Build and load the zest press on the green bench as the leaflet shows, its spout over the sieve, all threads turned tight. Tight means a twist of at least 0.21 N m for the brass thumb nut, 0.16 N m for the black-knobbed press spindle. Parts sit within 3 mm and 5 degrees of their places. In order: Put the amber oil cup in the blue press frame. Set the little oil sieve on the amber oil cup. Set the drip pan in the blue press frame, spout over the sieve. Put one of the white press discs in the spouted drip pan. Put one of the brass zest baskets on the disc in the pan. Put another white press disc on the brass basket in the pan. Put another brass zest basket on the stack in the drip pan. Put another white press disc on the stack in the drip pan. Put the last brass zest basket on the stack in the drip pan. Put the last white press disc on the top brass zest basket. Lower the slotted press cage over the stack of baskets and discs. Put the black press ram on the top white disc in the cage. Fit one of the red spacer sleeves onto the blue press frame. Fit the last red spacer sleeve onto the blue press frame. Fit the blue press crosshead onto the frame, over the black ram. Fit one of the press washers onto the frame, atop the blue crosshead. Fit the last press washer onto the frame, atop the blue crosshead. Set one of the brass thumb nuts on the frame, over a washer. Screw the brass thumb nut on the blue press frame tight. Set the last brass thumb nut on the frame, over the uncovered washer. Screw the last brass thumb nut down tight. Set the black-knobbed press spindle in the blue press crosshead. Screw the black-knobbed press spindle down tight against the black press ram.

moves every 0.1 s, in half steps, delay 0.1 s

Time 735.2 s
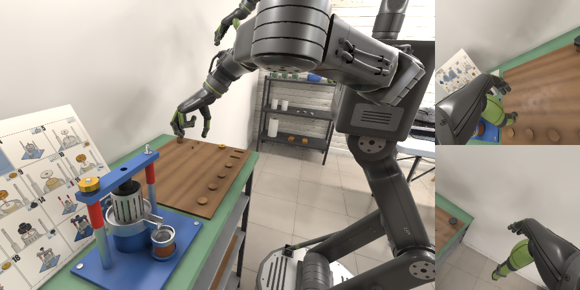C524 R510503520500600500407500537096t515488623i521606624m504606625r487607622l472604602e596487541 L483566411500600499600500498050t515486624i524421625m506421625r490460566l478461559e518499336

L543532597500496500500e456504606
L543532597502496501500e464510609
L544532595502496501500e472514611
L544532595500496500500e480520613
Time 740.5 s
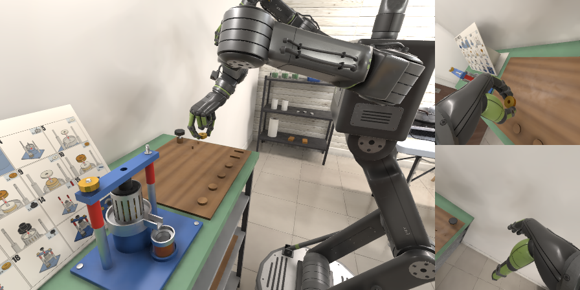C524 R510503520500600500407500537096t515488623i521606624m504606625r487607622l472604602e596487541 L484569417500600501585500552022t515474624i524438625m507437625r490457556l478458551e512500354

L465454410498474499500t501487496i499506498m499507497
L464452411497474501500
L465452410499474502500t501487497
L465454410500474500500e526490448
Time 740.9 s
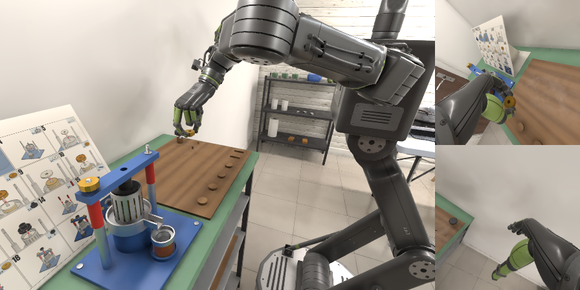C524 R510503520500600500407501537096t515488623i521606624m504606625r487607622l472604602e596487541 L477560400500600500575500566021t515474624i524438625m506437625r490457556l478458551e516498343

L464454411500476500500t501486496e525488457
L464454411497476501500t501483496i499507498m500508497e523490465
L464454411498474499500t502481495i499508498m500509497
L464454411500474500500t501484496m500508497
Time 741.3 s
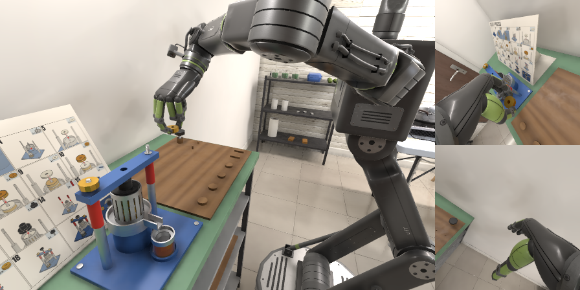C524 R510503520500600500407501537096t515488623i521606624m504606625r487607622l472604602e596487541 L468549377500600500559500581021t515474624i524438625m506437625r490457556l478458551e523496331

L470460422499478502500t501488497i499506498m500507497
L474470434499482502500t501487497i499507498m500508497
L484490456499488502500t501484495i498508497m500509496
L493508480499494502500t501486496i499507498m500507497
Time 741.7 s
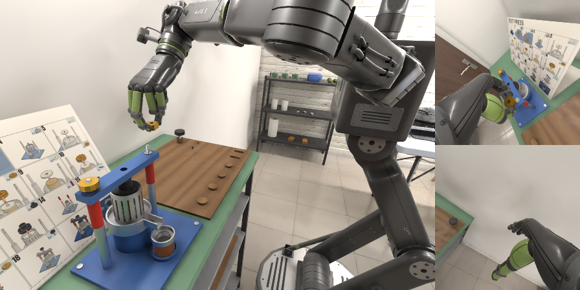C524 R510503520500600500407500537096t515488623i521606624m504606625r487607622l472604602e596487541 L461542361500600501546499589021t515474624i524438625m506437625r490457556l478458551e525497327

L499510495t501487496i499506498
L503502499
hold
hold
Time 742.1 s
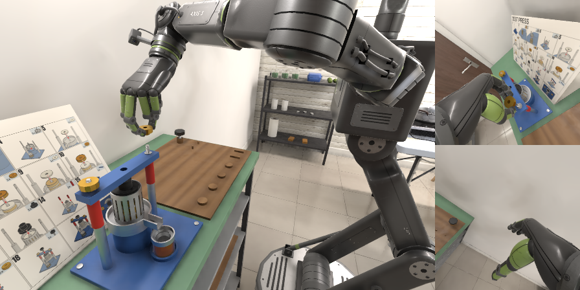C524 R509503520500600500407501537096t515488623i521606624m504606625r487607622l472604602e596487541 L461544360500600501544500590021t515474624i524438625m506437625r490457556l478458551e525497326

hold
hold
L503498502
L504498505
hold
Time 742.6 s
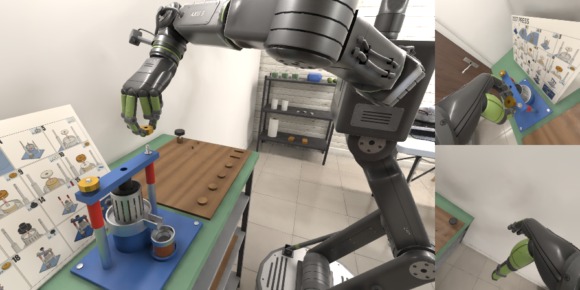C524 R510503520500600500407501537096t515488623i521606624m504606625r487607622l472604602e596487541 L461544360500600500544500590021t515474624i524438625m506437625r490457556l478458551e525497326

hold
hold
L503496499
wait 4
L503512499
L503526499e495502504
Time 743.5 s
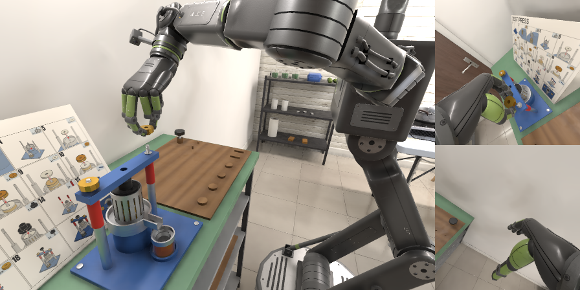C524 R510503520500600500407501537096t515488623i521606624m504606625r487607622l472604602e596487541 L461544360500600500544500590021t515474624i524438625m506437625r490457556l478458551e525497326

L503528499
L502522501500500500500t501486496
L503518499t501487497
L503510499
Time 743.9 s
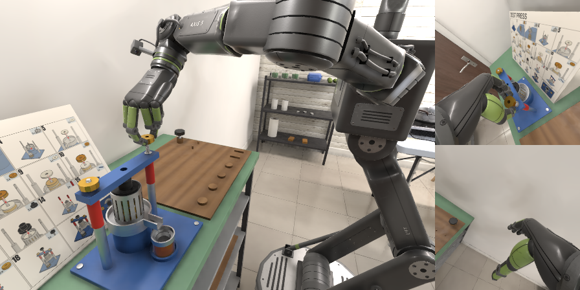C524 R510503520500600500407501537096t515488623i521606624m504606625r487607622l472604602e596487541 L461551360500600500544500590021t515474624i524438625m506437625r490457556l478458551e525499326

L503504499
hold
hold
L502502501
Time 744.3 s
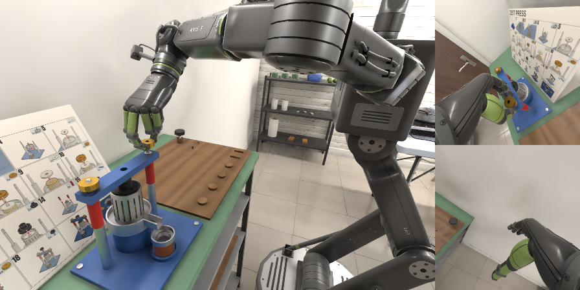C524 R510503520500600500407501537096t515488623i521606624m504606625r487607622l472604602e596487541 L461552360500600500544500590022t515474624i524438625m506437625r490457556l478458551e525499326

L502508501
L504508500
L504506500
L503504499
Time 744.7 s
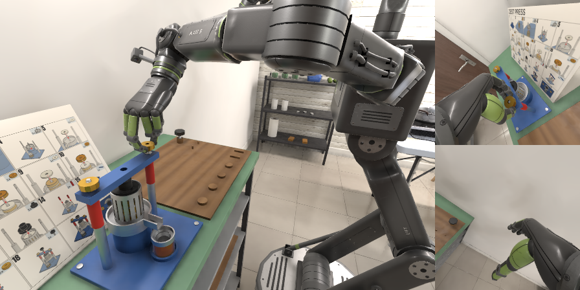C524 R510503520500600500407501537096t515488623i521606624m504606625r487607622l472604602e596487541 L461554360500600500544500590021t515474624i524438625m506437625r490457556l478458551e524500326

Lt502485496i498507498m500507497
Lt502482495i498508498m500508497
Lt502480494i498509497m500509496
L504500500500502500500
L504500500500516500500
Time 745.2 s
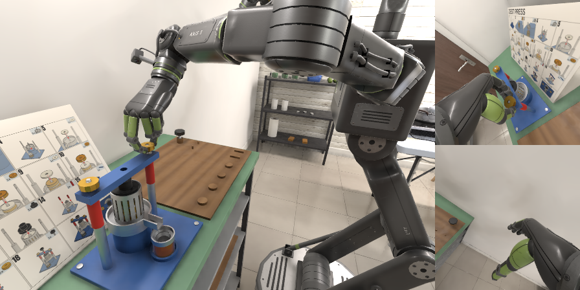C524 R510503520500600500407500537096t515488623i521606624m504606625r487607622l472604602e596487541 L461554360500600500544500590021t515474624i523438625m506437625r490457556l478458551e524500326

L504500500500530500500
L503500499500538500500
L503500499500540500500
L502500501500540500500
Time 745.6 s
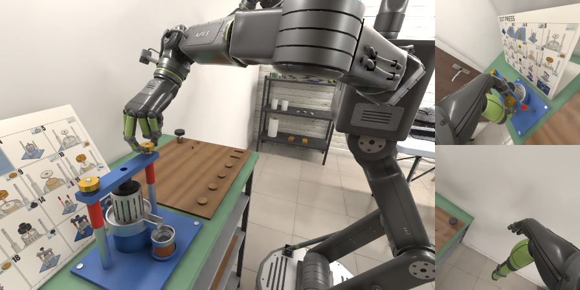C524 R510503520500600500407501537096t515488623i521606624m504606625r487607622l472604602e596487541 L461554360500600500560500580021t516473624i523438625m507437625r490457556l478458551e527501322

L502500501500536500500
L504500500500524500500
hold
Lt500481495
